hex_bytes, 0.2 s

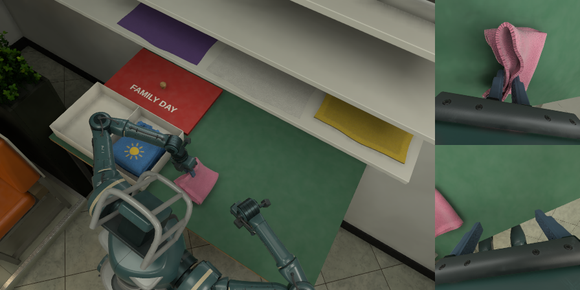R 166 1241 359, 4 100 9, 68 3 -73, 101. L -48 1349 609, 33 92 -19, 79 -38 -48, 15. Base. Camera 1420, 5 87 49, 100 -5 0

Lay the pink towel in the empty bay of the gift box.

8008008008008008001607FF8B86D583982A76AECC800800800
